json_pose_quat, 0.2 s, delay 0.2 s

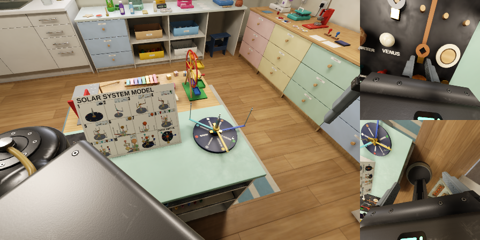R 441 -120 471, 0 0 -100, 0 -100 0, 110. L -26 594 26, 11 13 -99, 78 -62 0, 27. Base. Head 36 48. Camera 114 47 684, 54 39 -74, 59 -81 0
{"right": {"position": [0.441, -0.120, 0.471], "rotation": [0.000, 1.000, 0.000, 0.000], "gripper": 0.110}, "left": {"position": [-0.026, 0.594, 0.026], "rotation": [0.036, -0.898, -0.432, -0.078], "gripper": 0.027}, "base": [0.000, 0.000, 0.000], "head": [0.629, 0.839]}

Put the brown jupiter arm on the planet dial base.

{"left": {"position": [-0.025, 0.593, 0.024], "gripper": 0.007}}
